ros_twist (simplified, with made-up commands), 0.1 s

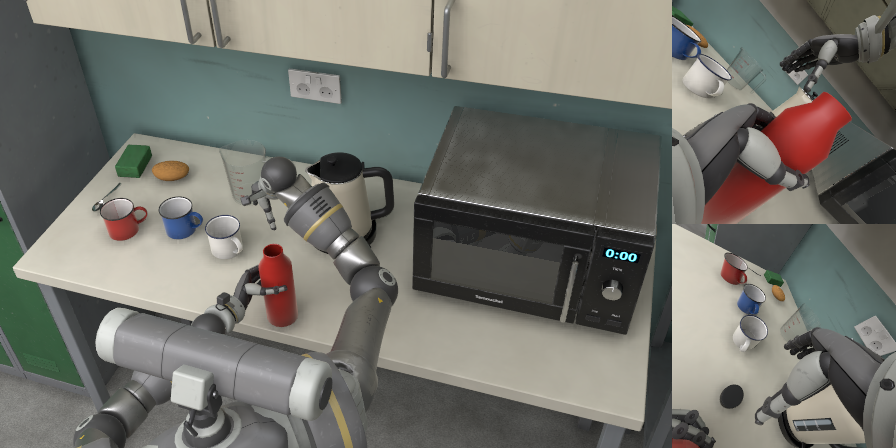R 741 -312 213, 0 1 -100, 100 0 0, 81, tips 13 -10 103, 18 89 104, 3 90 105, -11 90 102, -24 88 86. L 615 -284 135, -18 -98 0, -98 18 0, 67, tips 13 0 105, 18 -82 106, 3 -77 105, -10 -78 102, -24 -80 90. Camera -548 60 1368, 68 -29 -67, -43 -90 -5

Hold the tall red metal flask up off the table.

right_twist: {linear: {x: 0.000, y: 0.000, z: 0.000}, angular: {x: 0.00, y: 0.00, z: 0.00}}
right_gripper: {position: 0.081}
right_thumb: {thumb_x: 0.000, thumb_y: 0.000, thumb_z: 0.000}
right_index: {index_x: 0.000, index_y: 0.000, index_z: 0.000}
right_middle: {middle_x: 0.000, middle_y: 0.000, middle_z: 0.000}
right_ring: {ring_x: 0.000, ring_y: 0.000, ring_z: 0.000}
right_little: {little_x: 0.000, little_y: 0.000, little_z: 0.000}
left_twist: {linear: {x: 0.000, y: 0.000, z: 0.000}, angular: {x: 0.00, y: 0.00, z: 0.00}}
left_gripper: {position: 0.051}
left_thumb: {thumb_x: 0.000, thumb_y: 0.000, thumb_z: 0.000}
left_index: {index_x: 0.000, index_y: 0.000, index_z: 0.000}
left_middle: {middle_x: 0.000, middle_y: 0.000, middle_z: 0.000}
left_ring: {ring_x: 0.000, ring_y: 0.010, ring_z: 0.000}
left_little: {little_x: 0.000, little_y: 0.000, little_z: 0.000}
